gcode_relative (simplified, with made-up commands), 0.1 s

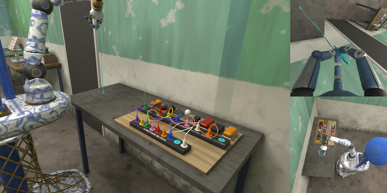R 525 125 536, 23 63 -74, 25 70 67, 5, tips 0 -7 144, 12 4 146, -12 3 146. Base. Camera -198 -1112 558, 65 66 -37, 72 -70 1

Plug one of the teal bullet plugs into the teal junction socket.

G91 G1 X-5.3 Y-6.4 Z-8.1 A0.0 B0.0 C0.0 S0.0
